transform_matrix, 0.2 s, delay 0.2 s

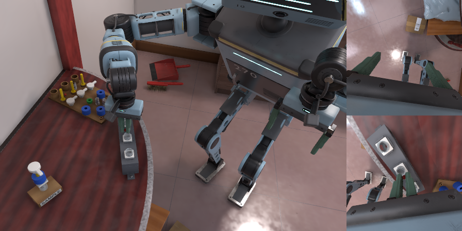R 537 -250 105, 0 -1 -100, 53 -85 1, 9. L 380 206 297, 0 0 -100, 0 -100 0, 110. Base. Camera 961 229 805, -59 -40 -70, -63 77 9
right matrix: 0.849 0.528 0.004 0.537 0.528 -0.849 -0.005 -0.250 0.000 0.007 -1.000 0.105; gripper: 0.009
left matrix: 1.000 0.000 -0.001 0.380 0.000 -1.000 0.000 0.206 -0.001 0.000 -1.000 0.297; gripper: 0.110
base: 0.000 0.000 0.000

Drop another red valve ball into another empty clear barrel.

right matrix: 0.849 0.528 0.005 0.539 0.528 -0.849 -0.002 -0.239 0.003 0.004 -1.000 0.098; gripper: 0.008
left matrix: 1.000 0.000 0.000 0.380 0.000 -1.000 0.000 0.206 0.000 0.000 -1.000 0.297
